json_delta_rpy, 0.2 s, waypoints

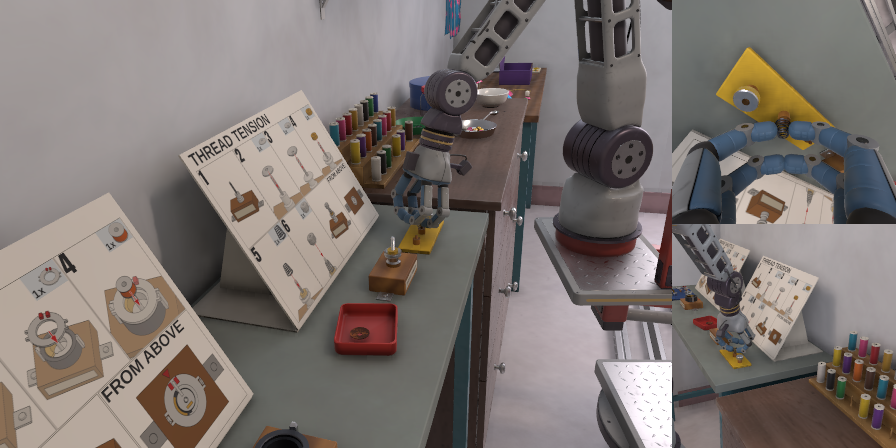R 710 172 31, 28 17 -95, -51 86 1, 10, tips 19 -14 131, 18 13 131, -18 6 127, -18 -7 127. Base. Camera 729 1150 484, 12 -90 -41, -99 -10 -7

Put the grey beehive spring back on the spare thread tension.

{"arm": {"position": {"x": 2.4, "y": 7.7, "z": 19.0}, "grip": 0.00, "thumb": {"thumb_x": 0.0, "thumb_y": 6.0, "thumb_z": -2.9}, "index": {"index_x": 0.0, "index_y": -8.6, "index_z": -4.4}, "middle": {"middle_x": 0.0, "middle_y": -2.4, "middle_z": -1.1}, "ring": {"ring_x": 0.0, "ring_y": 2.4, "ring_z": -1.1}}, "base": {"forward": 0.0, "left": -0.1, "turn_left": 0.0}}
